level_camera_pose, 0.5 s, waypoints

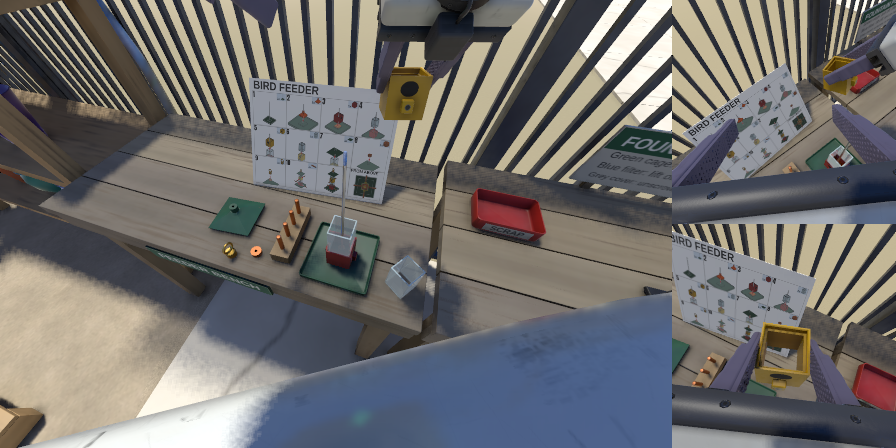R 106 161 393, -1 77 64, 100 1 0, 59. L -121 60 370, 58 62 53, 67 1 -74, 128. Base. Head -12 54. Camera 542, 0 81 59, 100 0 0
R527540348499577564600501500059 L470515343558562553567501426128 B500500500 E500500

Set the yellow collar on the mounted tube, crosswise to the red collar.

R508538329518568571597500475049 L470515343559561553567501426128
